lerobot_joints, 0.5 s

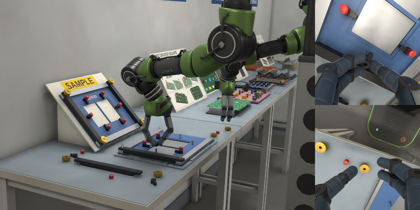R joints -34 -34 109 -39 -85 -74, 231 -202 83, 0 0 -100, -42 91 1, 31, tips 0 -25 145, 12 24 147, -12 24 146. L joints -11 -3 81 24 -110 39, 354 125 52, 0 0 -100, -90 -44 0, 4, tips 0 11 146, 12 -11 147, -12 -10 147. Torso joints 825. Base. Camera -228 1308 468, 43 -88 -22, -89 -45 3
{"right_j1.pos": -34.3, "right_j2.pos": -33.5, "right_j3.pos": 109.2, "right_j4.pos": -39.3, "right_j5.pos": -84.8, "right_j6.pos": -73.7, "right_grip.pos": 25, "right_thumb_x.pos": 0.0, "right_thumb_y.pos": -24.8, "right_thumb_z.pos": 145.5, "right_index_x.pos": 11.5, "right_index_y.pos": 23.8, "right_index_z.pos": 146.6, "right_middle_x.pos": -11.5, "right_middle_y.pos": 23.7, "right_middle_z.pos": 146.4, "left_j1.pos": -10.8, "left_j2.pos": -3.4, "left_j3.pos": 81.1, "left_j4.pos": 24.4, "left_j5.pos": -109.7, "left_j6.pos": 38.5, "left_grip.pos": 3, "left_thumb_x.pos": 0.0, "left_thumb_y.pos": 10.8, "left_thumb_z.pos": 145.5, "left_index_x.pos": 11.5, "left_index_y.pos": -10.7, "left_index_z.pos": 146.9, "left_middle_x.pos": -11.5, "left_middle_y.pos": -10.0, "left_middle_z.pos": 147.0, "t1.pos": 825.4, "forward.pos": 0.0, "left.pos": 0.0, "turn_left.pos": 0.0}

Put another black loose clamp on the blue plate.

{"right_j1.pos": -34.3, "right_j2.pos": -33.5, "right_j3.pos": 109.2, "right_j4.pos": -39.3, "right_j5.pos": -84.8, "right_j6.pos": -73.7, "right_grip.pos": 26, "right_thumb_x.pos": 0.0, "right_thumb_y.pos": -25.4, "right_thumb_z.pos": 145.6, "right_index_x.pos": 11.5, "right_index_y.pos": 24.1, "right_index_z.pos": 146.6, "right_middle_x.pos": -11.5, "right_middle_y.pos": 24.2, "right_middle_z.pos": 146.6, "left_j1.pos": -12.0, "left_j2.pos": -2.0, "left_j3.pos": 78.1, "left_j4.pos": 24.5, "left_j5.pos": -107.9, "left_j6.pos": 38.5, "left_grip.pos": 0, "left_thumb_x.pos": 0.0, "left_thumb_y.pos": 5.8, "left_thumb_z.pos": 143.6, "left_index_x.pos": 11.5, "left_index_y.pos": -6.6, "left_index_z.pos": 145.6, "left_middle_x.pos": -11.5, "left_middle_y.pos": -5.7, "left_middle_z.pos": 145.8, "t1.pos": 825.4, "forward.pos": 0.0, "left.pos": 0.1, "turn_left.pos": 0.0}
